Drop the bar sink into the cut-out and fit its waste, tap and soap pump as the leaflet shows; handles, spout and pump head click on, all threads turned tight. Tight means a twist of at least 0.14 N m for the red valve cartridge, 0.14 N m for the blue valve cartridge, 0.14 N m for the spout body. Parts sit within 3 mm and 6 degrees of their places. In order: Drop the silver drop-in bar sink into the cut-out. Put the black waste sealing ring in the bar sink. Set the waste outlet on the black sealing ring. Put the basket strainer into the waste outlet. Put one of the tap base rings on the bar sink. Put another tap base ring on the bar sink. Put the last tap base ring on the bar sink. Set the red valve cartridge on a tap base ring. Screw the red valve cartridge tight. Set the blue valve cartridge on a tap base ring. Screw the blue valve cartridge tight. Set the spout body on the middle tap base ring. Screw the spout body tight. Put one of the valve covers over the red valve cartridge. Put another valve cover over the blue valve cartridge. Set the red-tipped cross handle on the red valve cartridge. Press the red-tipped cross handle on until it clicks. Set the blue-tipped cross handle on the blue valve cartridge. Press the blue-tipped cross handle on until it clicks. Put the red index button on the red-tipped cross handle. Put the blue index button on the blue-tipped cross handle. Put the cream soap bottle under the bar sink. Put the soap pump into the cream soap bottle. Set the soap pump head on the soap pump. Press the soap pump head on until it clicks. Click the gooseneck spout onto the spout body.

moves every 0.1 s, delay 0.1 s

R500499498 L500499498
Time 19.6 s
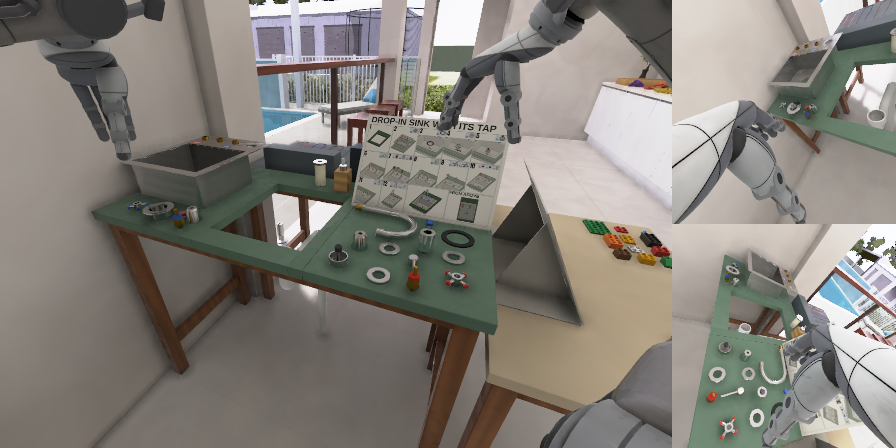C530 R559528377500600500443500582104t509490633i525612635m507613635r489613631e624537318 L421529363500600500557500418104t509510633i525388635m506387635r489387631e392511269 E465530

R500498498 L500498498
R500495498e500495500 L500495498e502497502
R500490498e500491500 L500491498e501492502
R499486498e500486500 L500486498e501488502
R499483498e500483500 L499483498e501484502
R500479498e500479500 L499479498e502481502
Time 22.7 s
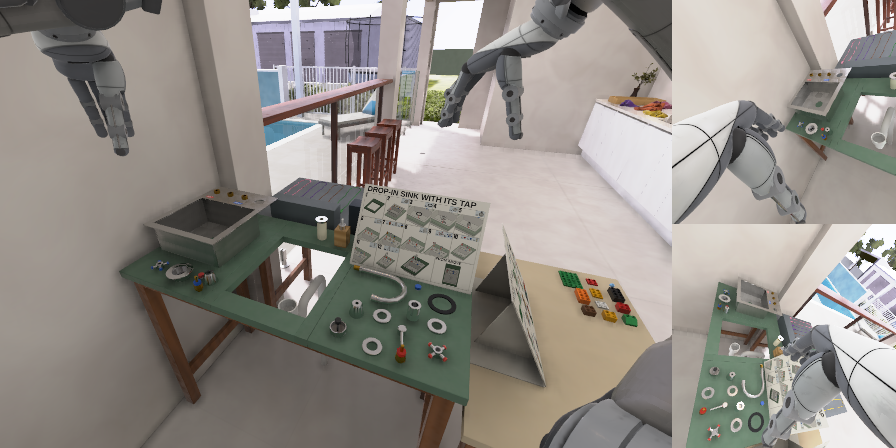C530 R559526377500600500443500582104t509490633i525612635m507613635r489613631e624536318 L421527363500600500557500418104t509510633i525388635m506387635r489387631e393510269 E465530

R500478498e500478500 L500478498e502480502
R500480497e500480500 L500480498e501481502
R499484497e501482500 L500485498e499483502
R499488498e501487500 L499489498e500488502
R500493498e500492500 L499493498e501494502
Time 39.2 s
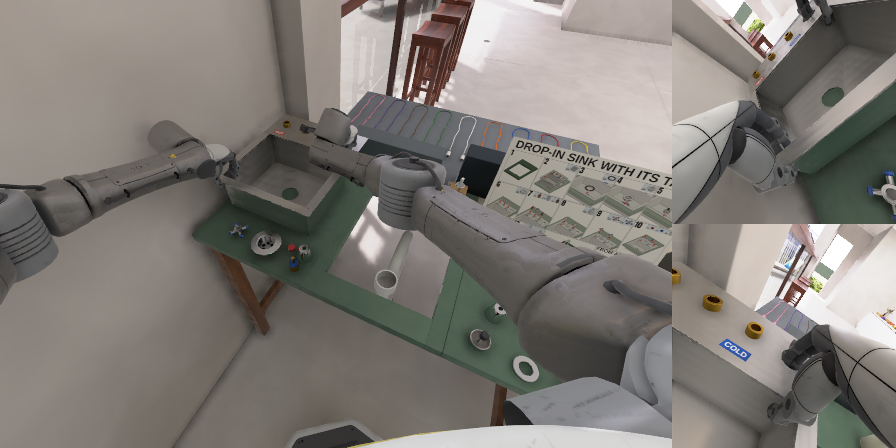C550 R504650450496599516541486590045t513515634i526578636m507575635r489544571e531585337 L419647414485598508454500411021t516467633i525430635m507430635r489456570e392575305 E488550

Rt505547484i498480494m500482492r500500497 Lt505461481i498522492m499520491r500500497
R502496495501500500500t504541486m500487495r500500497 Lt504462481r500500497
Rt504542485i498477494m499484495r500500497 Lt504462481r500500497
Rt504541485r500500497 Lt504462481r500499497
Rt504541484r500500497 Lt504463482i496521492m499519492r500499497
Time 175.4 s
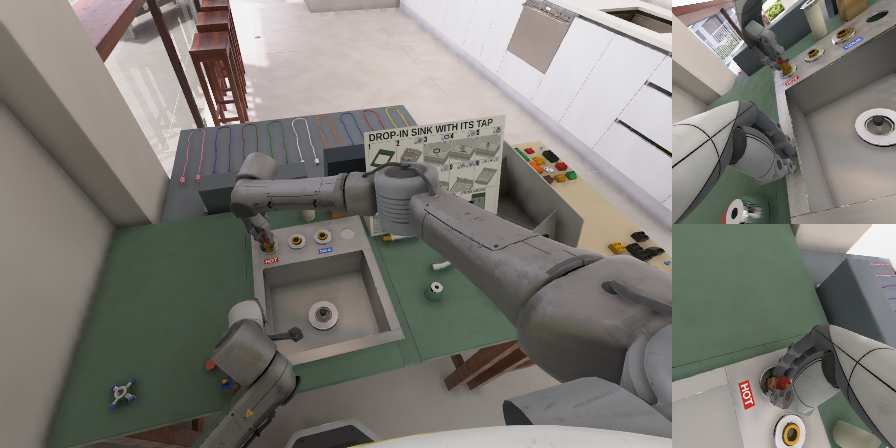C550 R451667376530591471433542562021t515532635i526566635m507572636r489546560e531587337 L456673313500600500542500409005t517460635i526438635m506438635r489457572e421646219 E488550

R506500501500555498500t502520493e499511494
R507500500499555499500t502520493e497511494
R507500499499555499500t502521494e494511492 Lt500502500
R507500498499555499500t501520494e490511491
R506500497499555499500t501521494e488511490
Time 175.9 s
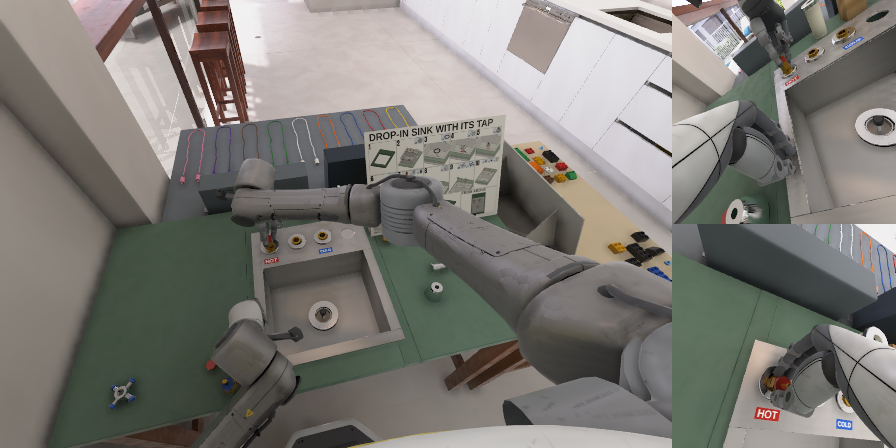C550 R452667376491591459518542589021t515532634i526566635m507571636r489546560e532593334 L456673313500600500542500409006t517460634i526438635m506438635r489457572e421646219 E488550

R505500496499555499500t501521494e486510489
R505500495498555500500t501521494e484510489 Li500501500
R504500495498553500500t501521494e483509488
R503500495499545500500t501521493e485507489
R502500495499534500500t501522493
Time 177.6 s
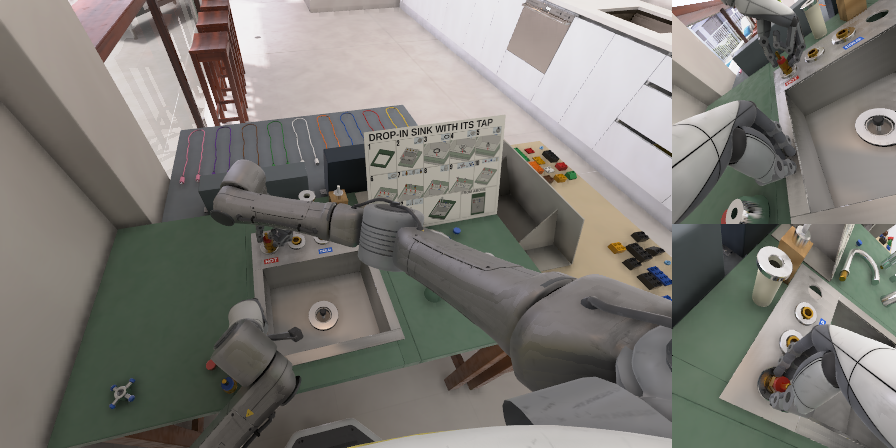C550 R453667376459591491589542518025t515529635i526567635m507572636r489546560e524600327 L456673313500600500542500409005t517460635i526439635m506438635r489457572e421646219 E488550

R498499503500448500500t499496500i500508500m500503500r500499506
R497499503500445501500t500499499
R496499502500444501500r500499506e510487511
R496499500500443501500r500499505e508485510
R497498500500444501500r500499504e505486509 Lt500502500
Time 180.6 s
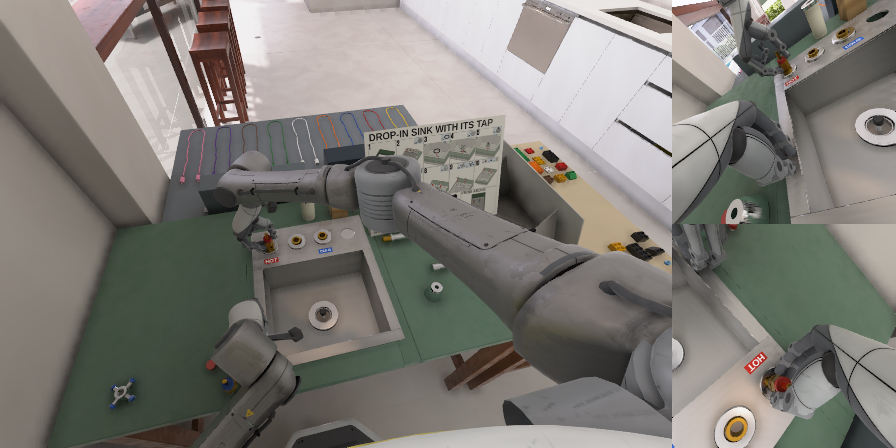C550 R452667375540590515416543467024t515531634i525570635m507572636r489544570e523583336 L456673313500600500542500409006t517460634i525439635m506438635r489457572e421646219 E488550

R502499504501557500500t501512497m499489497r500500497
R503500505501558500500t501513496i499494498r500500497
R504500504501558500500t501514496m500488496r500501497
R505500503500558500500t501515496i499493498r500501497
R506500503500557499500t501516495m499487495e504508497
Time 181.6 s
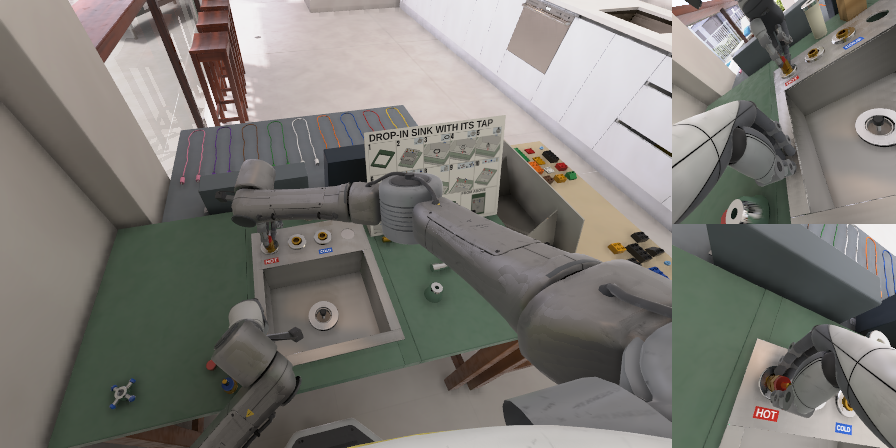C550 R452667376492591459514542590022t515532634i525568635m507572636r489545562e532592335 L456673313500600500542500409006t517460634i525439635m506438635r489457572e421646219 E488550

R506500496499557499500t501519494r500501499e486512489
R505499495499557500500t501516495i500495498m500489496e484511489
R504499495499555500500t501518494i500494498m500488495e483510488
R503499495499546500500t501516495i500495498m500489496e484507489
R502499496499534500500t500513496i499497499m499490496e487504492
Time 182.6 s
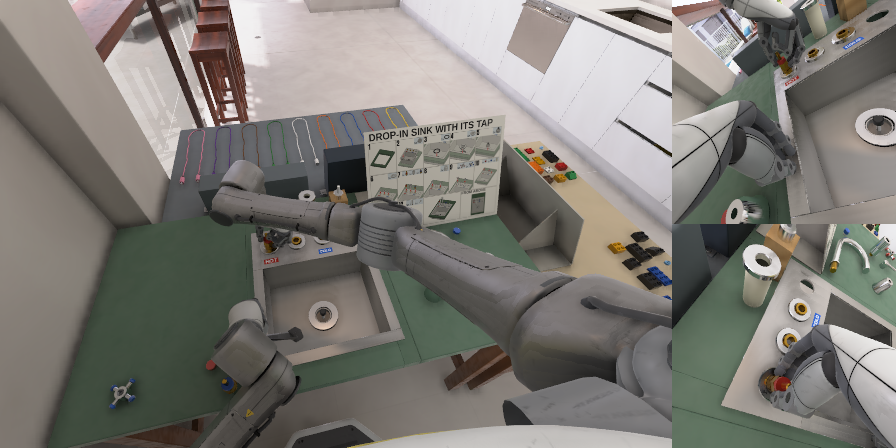C550 R453667376459591499591541503022t515531634i525567635m507571636r489547560e523600327 L456673313500600500542500409006t517460634i525439635m506438635r489457572e421646219 E488550

Rt500503499i500499500m500498499
R501499499500498501500t500499500i500501500m499500500
R501499500500494501500m500501500
R501499500500489500500t500499500i500501500
R500499501500478500500i500501500m500502500
R499499502500466500500t500498500i500503500m500504500
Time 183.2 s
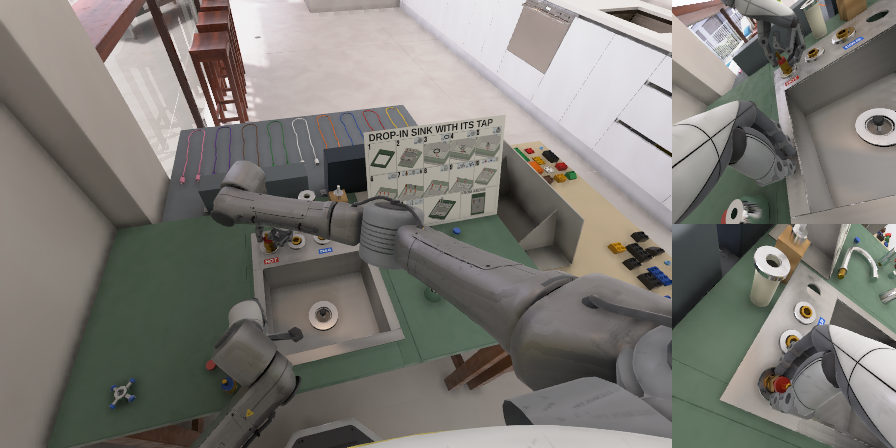C550 R453667376459591493590542515026t515528634i525569635m507572636r489547560e524599328 L456673313500600500542500409006t517460634i525439635m506438635r489457572e421646219 E488550

R499499503500455501500t500497500i500504500e512490512
R498499503500448501500
R497499502500445500500t500499500r500499502
R497499501500444500500i500501500r500499505
R496499501500444500500i500501501r500499506e507485509
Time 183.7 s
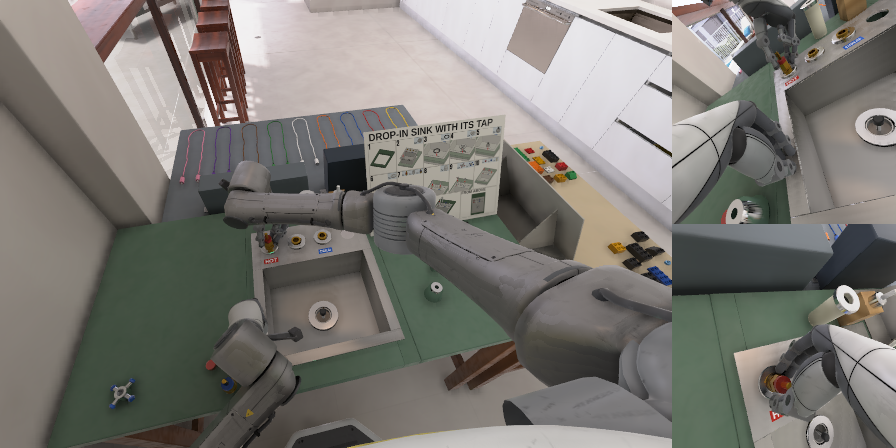C550 R452667376480591463545542579032t515526634i525573635m507576636r489546561e529595332 L456673313500600500542500409006t517460634i525439635m506438635r489457572e421646219 E488550

R496499500500444501500r500499506
R496498499500444501500i500501500r500499505
R497499498500444501500r500498505
R496499497500444501500i500501500
R497499496500444500500e492488503
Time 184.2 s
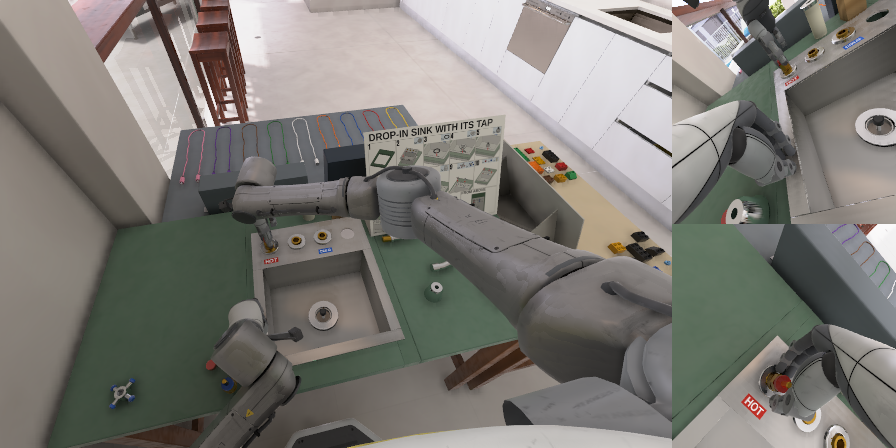C550 R452667376521591463455542579033t515526634i525575635m507576636r489544570e531589336 L456673313500600500542500409006t517460634i525439635m506438635r489457572e421646219 E488550

R498499495500444500500
R499498496500444500500
R500499495499444500500
R500498495499444500500
R501499495500444501500
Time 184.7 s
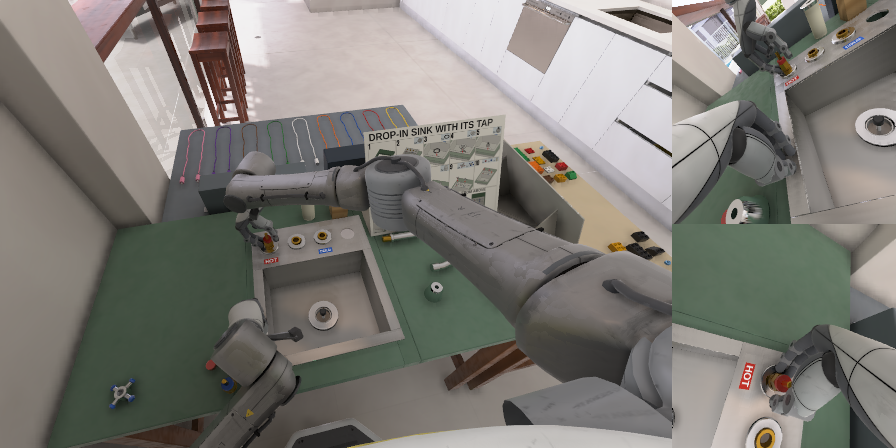C550 R452667375543590499410543501033t515526634i525575636m507576636r489543571e526584337 L456673313500600500542500409006t517460634i525439635m506438635r489457572e421646219 E488550

R502499495500446501500
R503499496500455500500e486494497
R503499497500467499500
R502499499500482499500
hold
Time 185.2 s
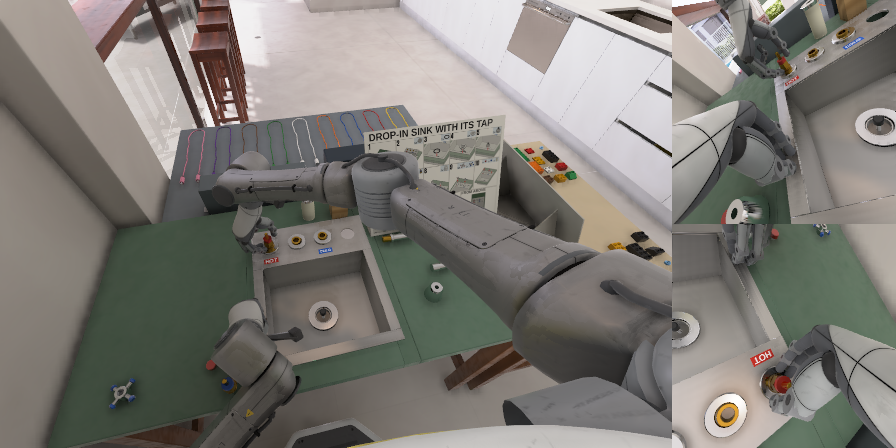C550 R452667375530591530436542436033t515526634i525575636m507576636r489543571e521582336 L456673313500600500542500409006t517460634i525439635m506438635r489457572e421646219 E488550

hold
hold
Rt501503500i500496500m500496500
R501499499500501500500t501507500i500493500m500492500
R501499499500504500500t502510500i500490500m500489500
R500499499500508500500t501504500i500494500m500499499
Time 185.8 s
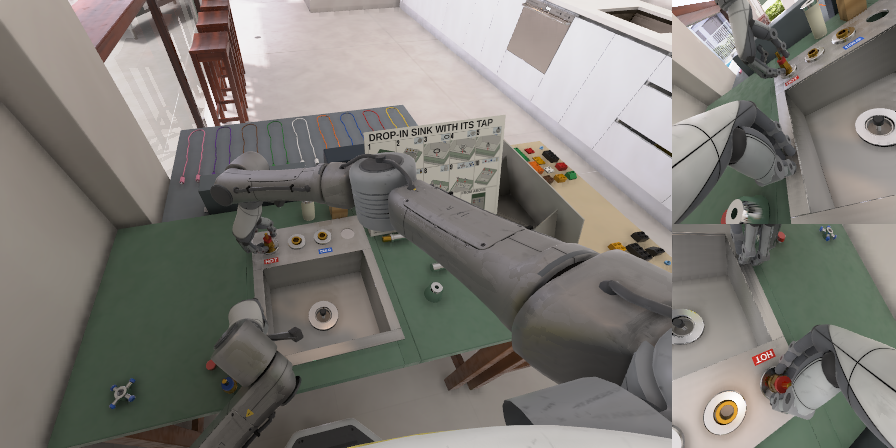C550 R452667375530591530436542436025t515530634i526571636m507572636r489543571e520582335 L456673313500600500542500409006t517460634i525439635m506438635r489457572e421646219 E488550

R500499501500517500500t500500499m500497499
R500499502500528500500t501508498i499498499m500494497r500500499
R500499503501541500500t501515496i499494498m499489497r500500497
R500499504501552501500t502520494i499492497m499487495
R500499504501557501500t502519494i499491497m499486495r500500497e514503505
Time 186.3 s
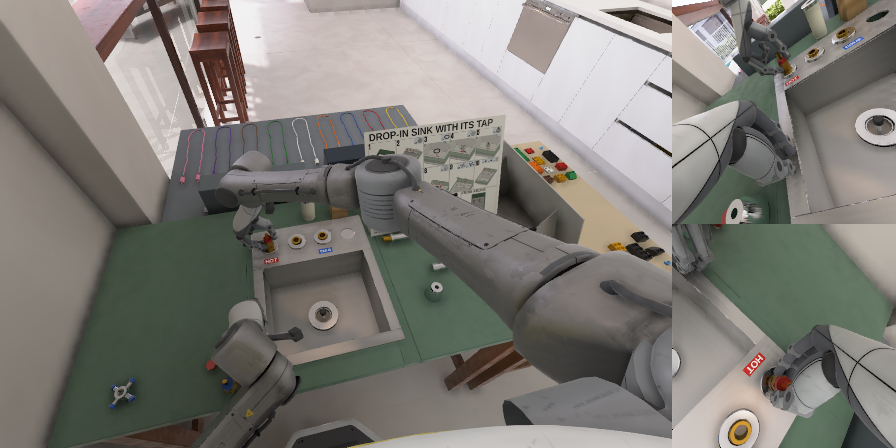C550 R452667375541590511413543475021t516532634i526567636m507571637r489543569e522583336 L456673313500600500542500409006t517460634i525439635m506438635r489457572e421646219 E488550

R501499505501557500500t502519494i498490497m500485494r500500497e512502503
R502499504500557500500t502519494i498491497r500500497e511504502
R503499504500558500500t501517495m500487495r500501497
R504499503500557499500t502519494m499486494r500501497
R505499503501558499500t501516495i498492498m499487495r500501497
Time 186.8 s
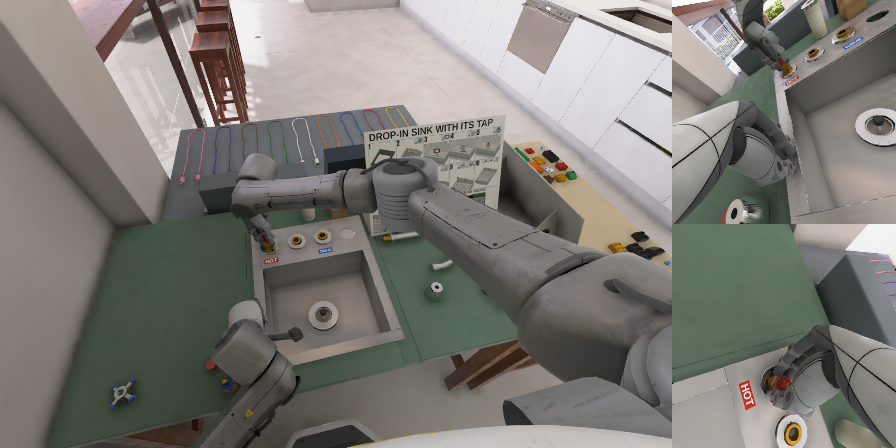C550 R452667376529591470435542563020t516532634i526567635m507571637r489544565e530585337 L456673313500600500542500409006t517460634i525439635m506438635r489457572e421646219 E488550

R506499502501558499500t501513496i499494498m499488495r500501497
R506499501500557499500t501515496i499493498e499509495
R506499500499557499500t501514496r500501498e495507494
R506499499499557500500t501517495m500487495r500501499e493509493
R506499498500558499500t501515496m500488495r500502499e490511490
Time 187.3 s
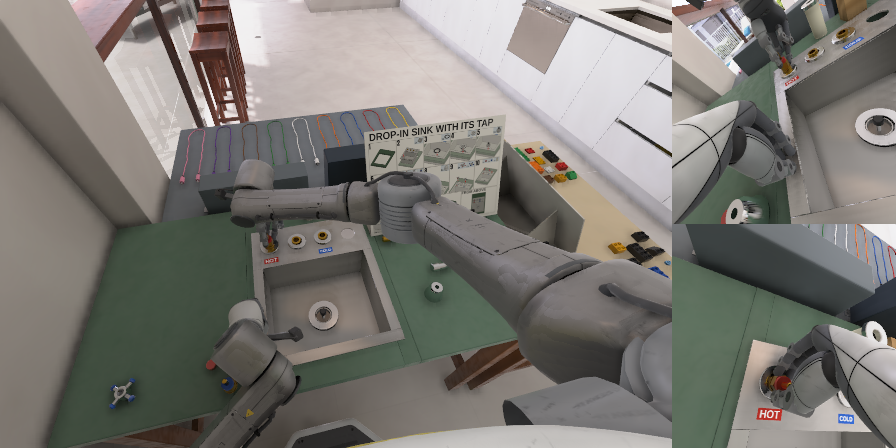C550 R452667376489591459523542588020t516532634i526567635m507571637r489545561e532591335 L456673313500600500542500409006t517460634i525439635m506438635r489457572e421646219 E488550

R506499496500558499500t501515496e487512489
R505499496499557500500t501517495i498493498m499487495e485511489
R504499495499555500500t502519494i498492497m499486494e484509489
R503499495499546500500t502520493
R502499496499534500500t502520493
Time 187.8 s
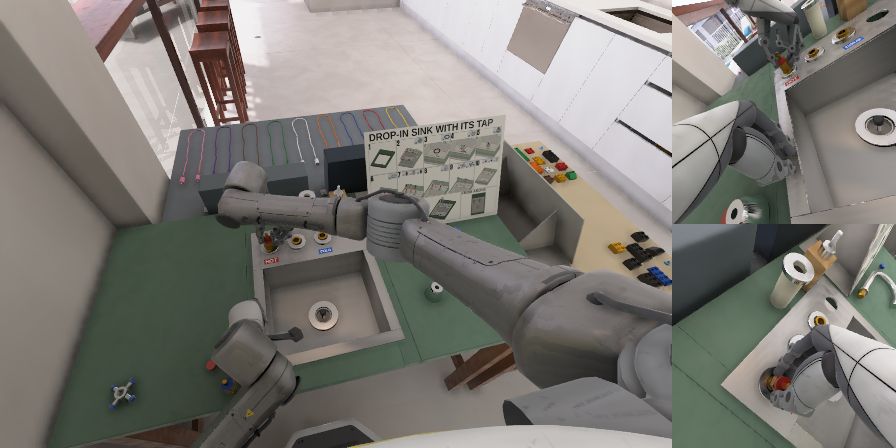C550 R453667376459591489587542525020t515532634i526566635m507570637r489547560e527597330 L456673313500600500542500409006t517460634i525439635m506438635r489457572e421646219 E488550

R501499497500518500500t502520494
R501498498500506500500t502520494
Rt502518495i498493498m499488495
Rt502520494i498492498m499487495
Rt501516496i499494499m500490496 Lt500501500
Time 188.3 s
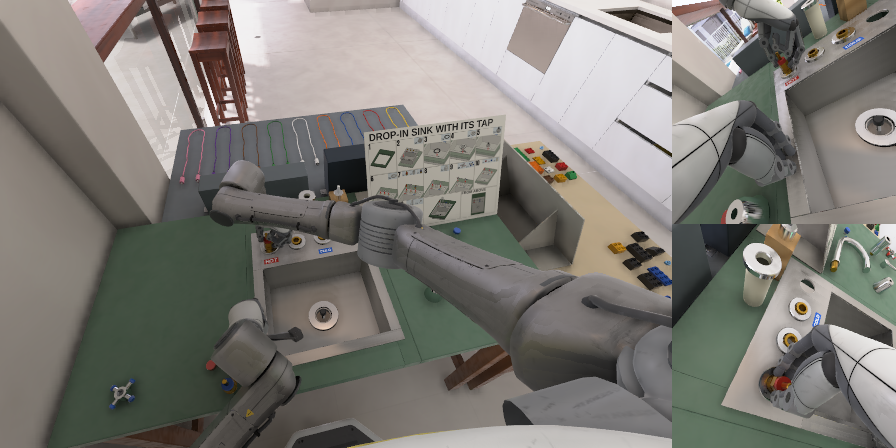C550 R453668376458591499591542503020t515532634i526566635m507570637r489547560e523599327 L456673313500600500542500409006t517460634i525439635m506438635r489457572e421646219 E488550

Rt500505499i500498500m500497499
R501499499500498501500t500499500i500500499m501500500
R501499500500494501500i500501500m500501500
R501499500500488500500t500499500m500501500
R500499501500477500500i500502500m500502500
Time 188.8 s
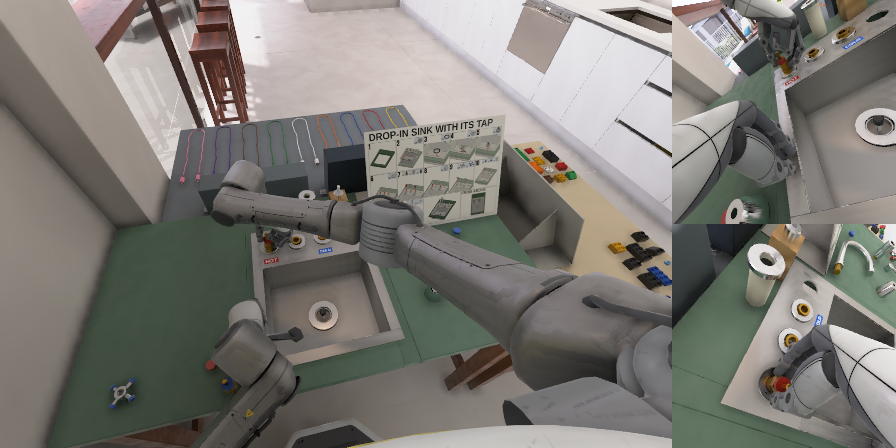C550 R453667376458591496590542508024t515529634i526567635m507571637r489547560e524599328 L456673313500600500542500409006t517460634i525438635m506438635r489457572e421646219 E488550

R499499502500466501500t500498500i500503500m500504500 Li500501500
R499499503500455501500t499496499i500507499m500506499r500498503e511489512 Lt500501501
R498499503500448500500t499496500i500508500m500504499r500497507
R497499502500445500500t500498500i500505500m500501499r500497507
R496499501500444501500r500498507
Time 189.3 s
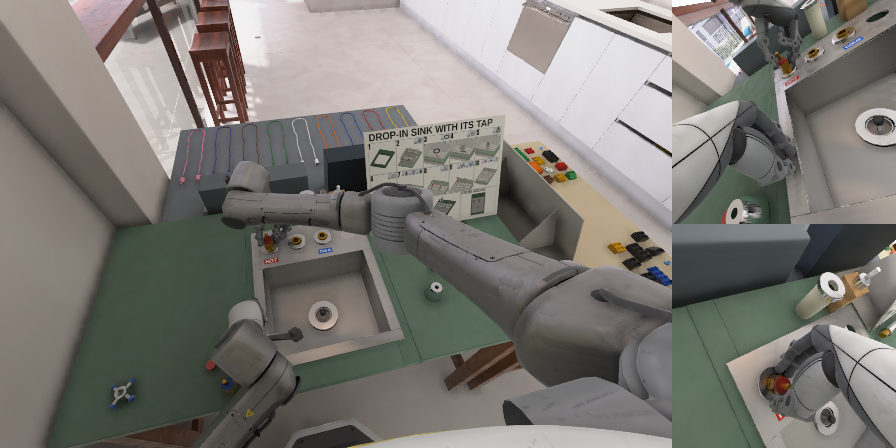C550 R452668376472591469561542568034t514525634i526575635m507576636r489544565e528595332 L456673313500600500542500409005t517460634i525439635m506438635r489457572e421646219 E488550

R497499501500444501500t500501500i500499500e507487510
R496499500500444500500r500500503
R496498499500444500500r500500502
R496499498500444501500
R497499497500444501500e496489504 Lt500502500
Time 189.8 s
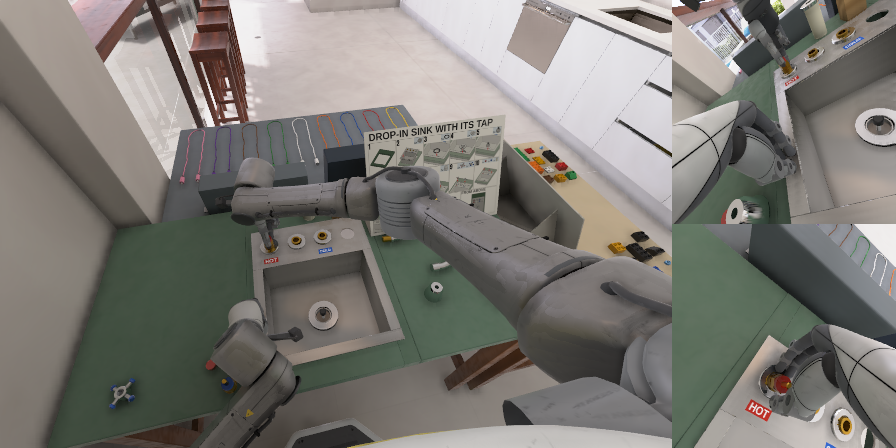C550 R452667376514591460473542586033t515526634i526575635m507576636r489543571e531589336 L456673313500600500542500409005t517460635i525439635m506438635r489457572e421646219 E488550

R497499496500444501500
R498498496500444500500
R499499495500444500500
R499499495500444500500 Li500499500
R501499495499444500500
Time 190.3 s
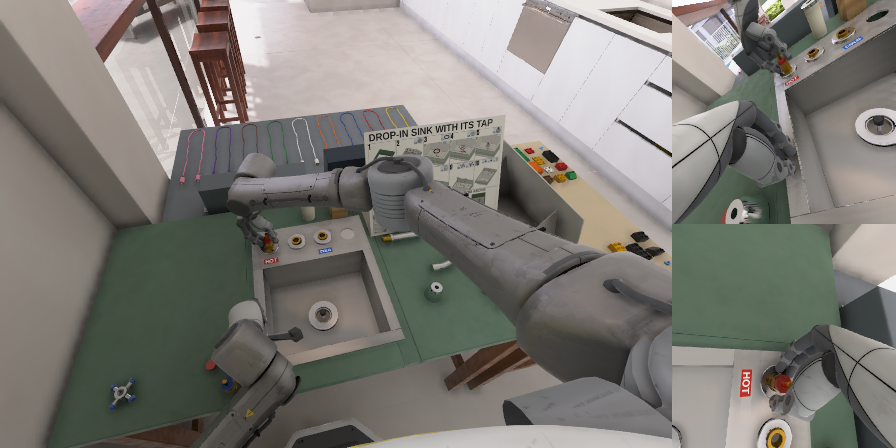C550 R452668375541591491412542520033t515526634i526575635m507576636r489543571e528584337 L456673313500600500542500409005t517460634i525439635m506438635r489457572e421646219 E488550

R502499494499444500500
R503499495500446500500e485495496 Lt500501501
R502499496500455500500e486495496
R502499498500467500500e488497497 Lt500495499i500502500m500503499r500500499
R502499498499482500500 Lt500501500i500501500m500501500
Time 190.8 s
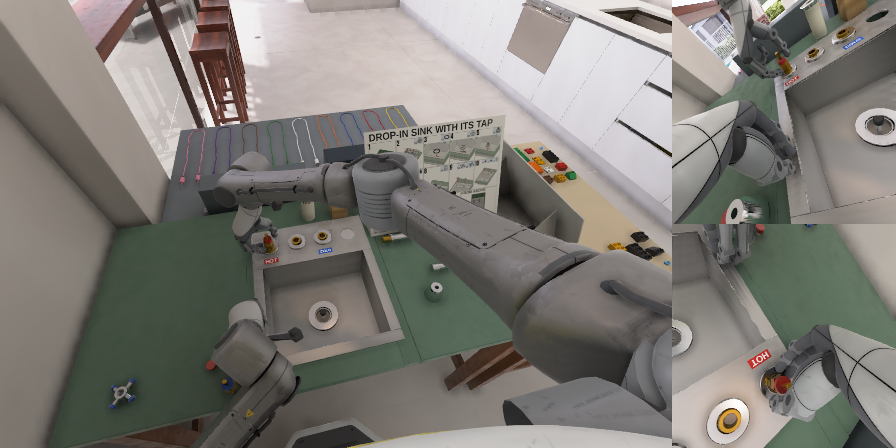C550 R452668375532591527431542442033t515526634i526575635m507576636r489543571e521582336 L456673313500600500542500409005t517460634i525439635m506438635r489457572e421646219 E488550

R502499499 Lt500501500
R502499499500499499500 Li500499500
Lm500499500r500500501
Rt500501500i500499500m500498499
R500499499500501500500t501505500i500496500m500494499
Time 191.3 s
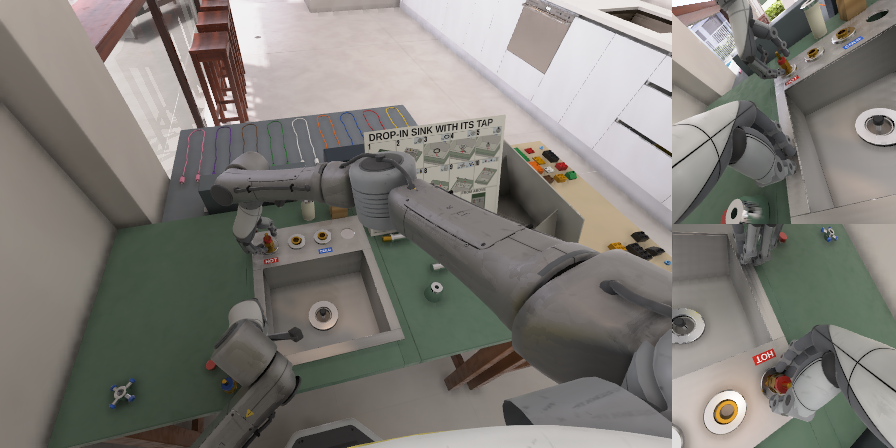C550 R452667375529591530437542434033t515526634i526575635m507576636r489543571e520581335 L456673313500600500542500409005t517460634i525439635m506439635r489457571e421646219 E488550

R500499499500502500500t501508500i500492500m500491500
R500499500500504500500t502510500i500490500m500490500 Lt500501501
R501499500500507500500t500505499i499499500m500499499r500500499
R501500501500516500500t500506497i499501499m499498497r500501498
R500501502501528500500t501510497i499499499m499494497r500500497
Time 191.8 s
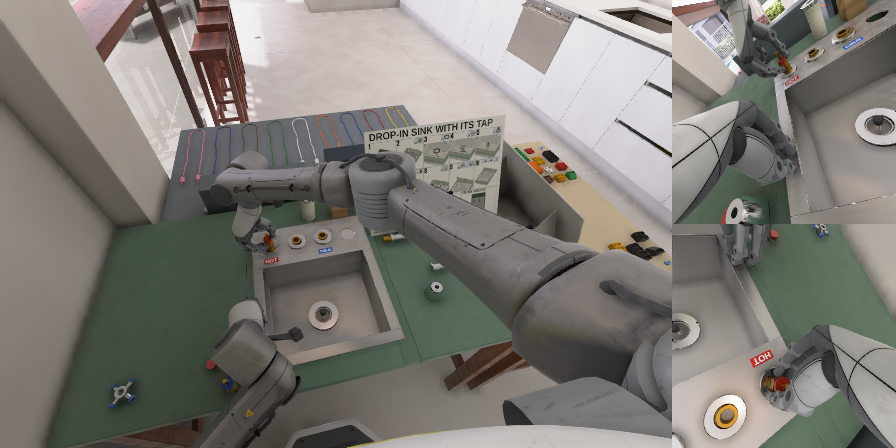C550 R452667375532591527432542440023t515531635i526569636m507572636r489543571e520581335 L456673313500600500542500409005t517460634i525439635m506439635r489457572e421646219 E488550

R499500502501541500500t501513497i499493498m500490497r500500497
R500499503501550500500t501513498i499492499r500500497
R500500504500555501500t501515497m500489498r500500497e513502504
R501500504500557500500t501516496i499493498m499488497r500501497e511502503
R503500504500556500500t501518495i499493498e511504502
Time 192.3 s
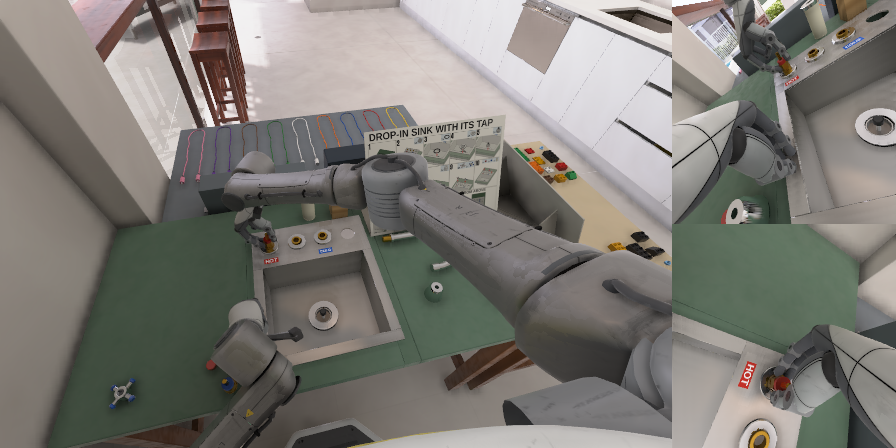C550 R451667375542591494410542511022t515531635i526567635m507571636r489544566e525583337 L456673313500600500542500409005t517460635i525439635m506439635r489457572e421646219 E488550

R504500503501556500500t501519495m500488496e511507502 Lt500502500
R505500503501556499500t501520494i499493498r500501499e508507500
R505500502500556499500t501521494i499492498m500487495
R505501501500556499500t501522493i498491497m499486494r500501499
R506501500499557500500t501523492r500500499
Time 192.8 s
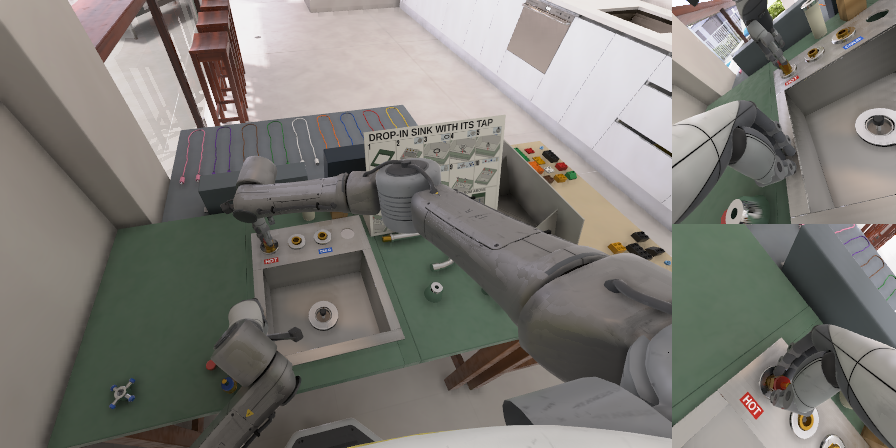C550 R452667376516591462463542583021t515532635i526566635m507571636r489545564e531586337 L456673313500600500542500409005t517460634i525439635m506439635r489457572e421646219 E488550

R506500499499556500500t502524492m499485494e497510495
R506500498499556499500t502525491i498491497m500485494r500500499e493509493
R506500498499556499500t502526491i498490497m500484494e489510492
R505500497499556499500t502527490i498489496r500501498e488511489
R504500496499552500500t502529489m499483493e487510490
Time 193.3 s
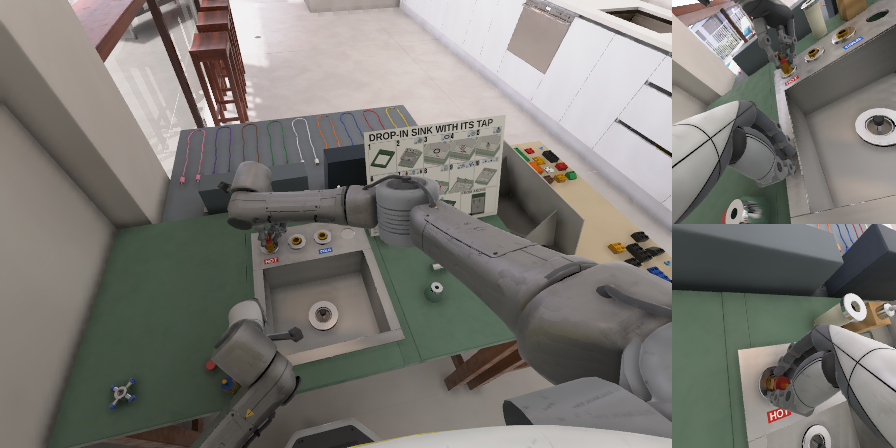C550 R452667376475591467553542574021t515532635i526566635m507571636r489545563e531592334 L456673313500600500542500409005t517460634i525439635m506439635r489457572e421646219 E488550

R504500496499547500500t502530489e487508491
R504500495498540500500t502530488i498490496m499481492
R503500494498534500500t502531488i498491497r500500499 Lt500501501
R502500494498528501500t502531488m498481492
R501500495498522501500t502531488i499494498
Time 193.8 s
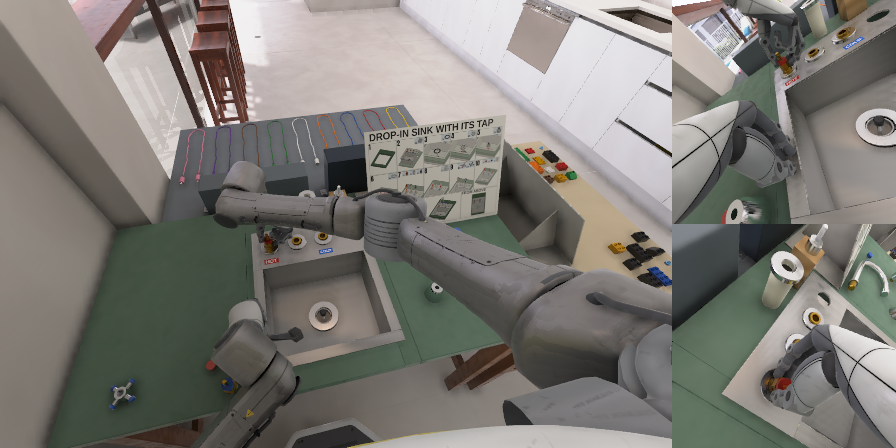C550 R453667376460591493589541518018t516532634i525562634m509572636r489546561e525597330 L456673313500600500542500409007t517461635i525439635m506439635r489457572e421646219 E488550

R501500495498512501500t502530488m497480492 Lt500499500
Rt502530488
Rt502530488i499497499
Rt502530488 Lt500498499
Rt501523492i499498499m498485494 L500503500t501497499
Rt500508498i500499500m499495499 L500496499
Rt500499500i501500500m500501500 L499486500t501496499e497500507
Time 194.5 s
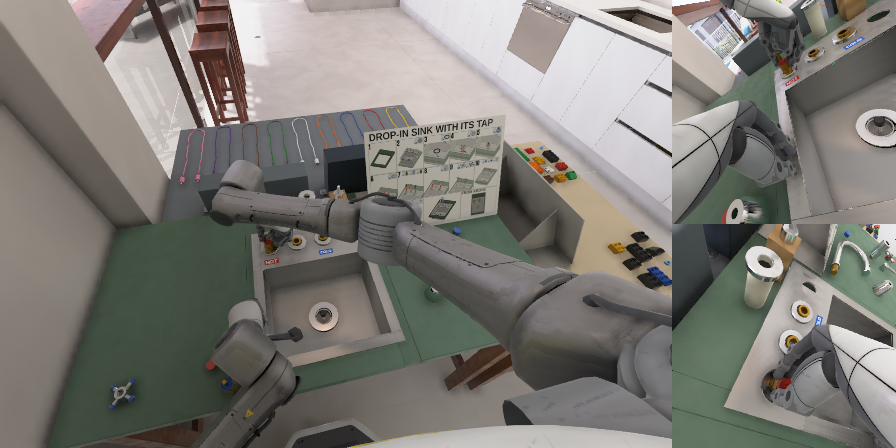C550 R453668376459591499591541504017t516533634i525561633m509571636r489546560e523598328 L456673313500600500542499409008t516463635i525439635m506439635r489457572e421646219 E488550

L493472506t500499500e495499516
R500499497i500501500m500501500 L484464514e493498525
R500497498t500500499m500502500 L474468523e488496529
R500495498500500501500t500498500i499503500m500504500 L467475529e482494531
R500488498t499494499i500509500m499506500r500499503 L463479532
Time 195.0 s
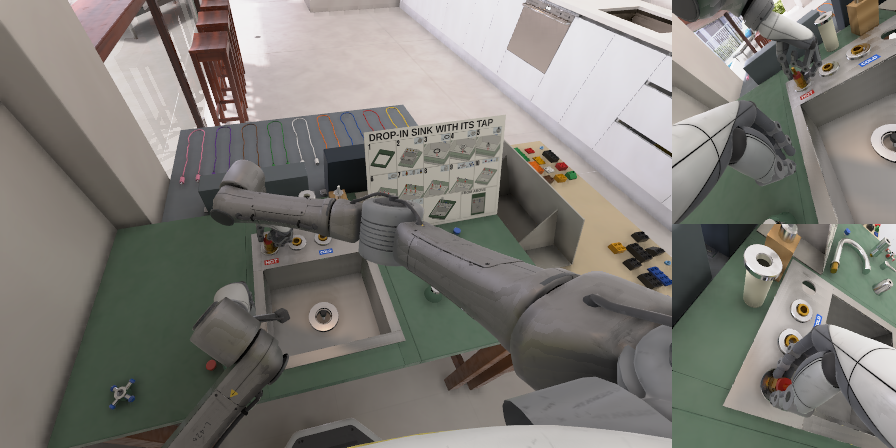C550 R453667376459591498591541503021t515530635i526563634m509573636r489546560e524598328 L450660319500600500542500409005t517460634i525439635m506439635r489457572e418645227 E488550

R501478499i500512501m499503500r500498506 L462481532
R505465501500498500500t499497500i500511501m498500500r500497507e509486512 L462481532
R513457505500497499500i500505501r500498507e515482516 L462481533
R528463511500494498500 L463482533
R542474518500491498500t500501500r500500503 L463482533
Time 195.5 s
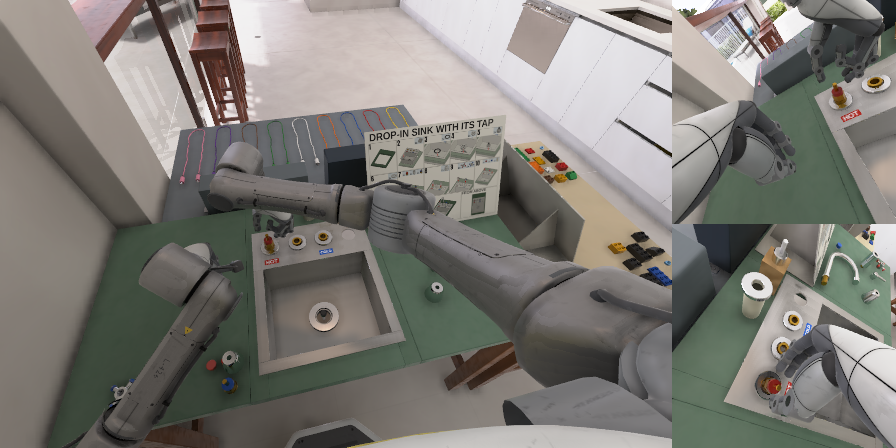C550 R456654376459591498591541505035t514525634i526576635m507576636r489543568e529594333 L429650337500600499541499409005t517460634i525439635m506439635r489457572e407640242 E488550

R550484522500488497500 L463482532e478482526
R552487522500486495500m500499499r500500501 L463481532
R552488518501483494500 L462481532
R553488514502479493500e544486509 L462482532
R555489507503476493500e550484507 L462485532
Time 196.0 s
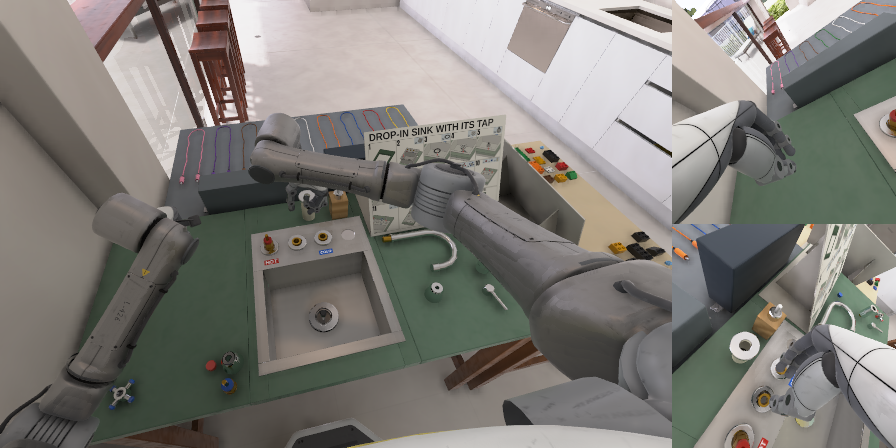C550 R480644387467594491590534527033t514526634i526576635m507575635r489543571e550589339 L409641354500600499541499409005t517460634i525439635m506439635r489457572e396630256 E488550

R555488500504474492500 L465490530
R555489493505473492500 L475499520
R554490487505472493500 L487507510
R552491481505473493500 L495507503
R551490477506474494500e560482484
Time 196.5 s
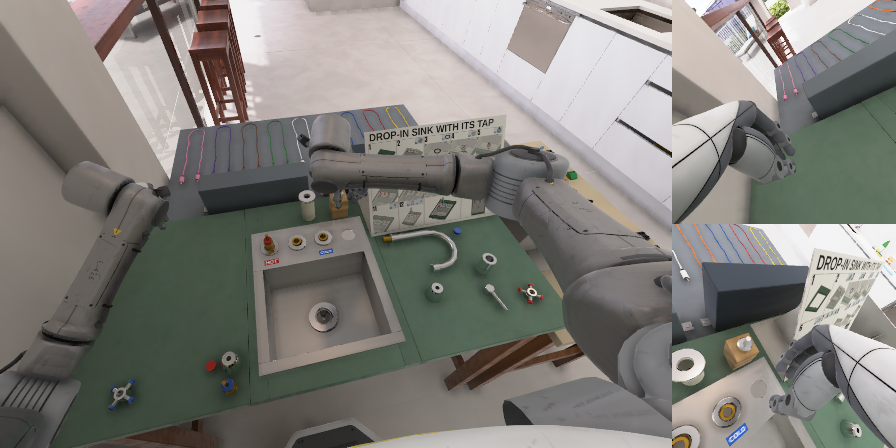C550 R510639386486598487570519568033t514526634i526576635m507575635r489543571e581582338 L393639367500600499541499409005t517460634i525439635m506439635r489457572e391623264 E488550

R549491473506476495500e562481478 L501500499
R548491471506479497500e559481473
R548492470505482498500
R548493470504485498500
R548496471503488498500
